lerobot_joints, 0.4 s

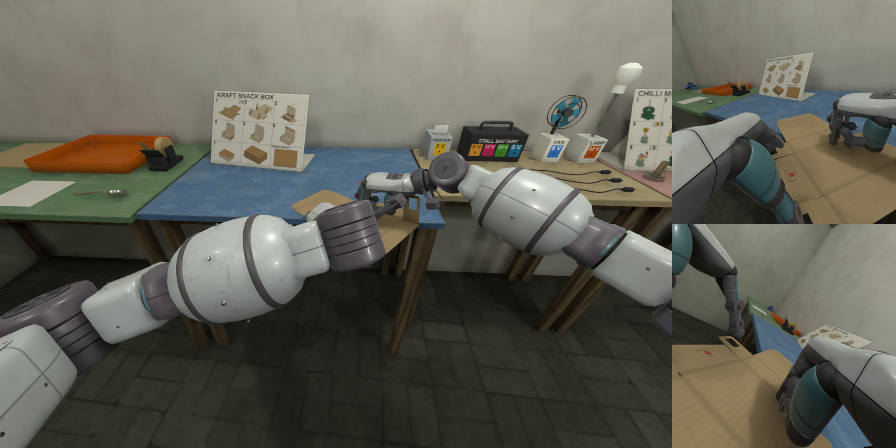R joints 102 44 -65 85 106 -42 -40, 893 -111 820, 20 36 -91, 43 80 41, 0, tips 30 54 100, 26 60 154, 8 54 93. L joints 99 25 -70 120 15 -109 116, 743 -35 843, 41 -26 -88, -75 -64 -16, 119, tips 21 16 150, 29 -124 155, 6 -129 154. Torso joints 273. Base. Head -2 36. Camera 268 -4 1237, 81 -3 -59, -4 -100 0
{"right_j1.pos": 102.0, "right_j2.pos": 44.3, "right_j3.pos": -64.8, "right_j4.pos": 84.8, "right_j5.pos": 106.2, "right_j6.pos": -42.2, "right_j7.pos": -40.0, "right_grip.pos": 0, "right_thumb_x.pos": 30.0, "right_thumb_y.pos": 53.8, "right_thumb_z.pos": 100.1, "right_index_x.pos": 26.0, "right_index_y.pos": 60.1, "right_index_z.pos": 153.8, "right_middle_x.pos": 8.2, "right_middle_y.pos": 54.4, "right_middle_z.pos": 93.2, "left_j1.pos": 99.1, "left_j2.pos": 25.4, "left_j3.pos": -70.3, "left_j4.pos": 120.2, "left_j5.pos": 15.4, "left_j6.pos": -108.9, "left_j7.pos": 116.4, "left_grip.pos": 100, "left_thumb_x.pos": 21.5, "left_thumb_y.pos": 16.1, "left_thumb_z.pos": 149.6, "left_index_x.pos": 29.4, "left_index_y.pos": -123.6, "left_index_z.pos": 155.4, "left_middle_x.pos": 5.7, "left_middle_y.pos": -128.8, "left_middle_z.pos": 154.1, "t1.pos": 272.5, "forward.pos": 0.0, "left.pos": 0.0, "turn_left.pos": 0.0, "pan.pos": -2.4, "tilt.pos": 36.0}

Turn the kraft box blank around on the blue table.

{"right_j1.pos": 102.7, "right_j2.pos": 45.6, "right_j3.pos": -65.4, "right_j4.pos": 84.1, "right_j5.pos": 106.3, "right_j6.pos": -45.1, "right_j7.pos": -40.3, "right_grip.pos": 0, "right_thumb_x.pos": 30.3, "right_thumb_y.pos": 54.3, "right_thumb_z.pos": 99.3, "right_index_x.pos": 25.5, "right_index_y.pos": 59.4, "right_index_z.pos": 154.2, "right_middle_x.pos": 8.1, "right_middle_y.pos": 54.4, "right_middle_z.pos": 93.9, "left_j1.pos": 88.3, "left_j2.pos": 32.2, "left_j3.pos": -68.9, "left_j4.pos": 125.7, "left_j5.pos": 5.9, "left_j6.pos": -99.8, "left_j7.pos": 130.7, "left_grip.pos": 98, "left_thumb_x.pos": 20.8, "left_thumb_y.pos": 10.4, "left_thumb_z.pos": 152.5, "left_index_x.pos": 29.4, "left_index_y.pos": -126.6, "left_index_z.pos": 154.4, "left_middle_x.pos": 5.7, "left_middle_y.pos": -126.8, "left_middle_z.pos": 154.1, "t1.pos": 273.3, "forward.pos": 0.0, "left.pos": 0.0, "turn_left.pos": 0.0, "pan.pos": -2.4, "tilt.pos": 36.0}
